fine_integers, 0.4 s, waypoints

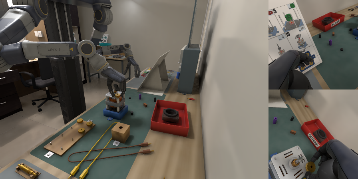R 454 -75 934, 0 0 -100, 74 67 0, 13, tips 15 27 124, 15 67 126, 7 43 74, -10 40 66, -21 39 60. L 242 306 903, 1 -42 -91, -100 -2 0, 95, tips 15 8 124, 21 -101 126, 4 -102 125, -13 -102 121, -28 -100 105. Base. Camera 855 -502 1202, -53 75 -39, 81 59 2
45420,-7467,93403,12756,28706,38,1327,1526,2687,12421,1521,6680,12558,666,4347,7403,-1024,4016,6606,-2130,3926,5973,24194,30589,90302,20005,-19632,4505,9515,1513,831,12416,2061,-10148,12551,352,-10219,12523,-1303,-10221,12148,-2784,-9996,10468,0,0,0

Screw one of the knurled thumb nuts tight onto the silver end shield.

45394,-7424,93404,12675,28759,30,0,1603,4540,11863,1791,4533,11911,666,4354,7110,-1024,4011,6312,-2129,3939,5689,24193,30615,90303,20008,-19638,4506,9508,1510,810,12421,2056,-10144,12552,354,-10237,12522,-1301,-10239,12145,-2808,-10100,10442,-8,-19,-3
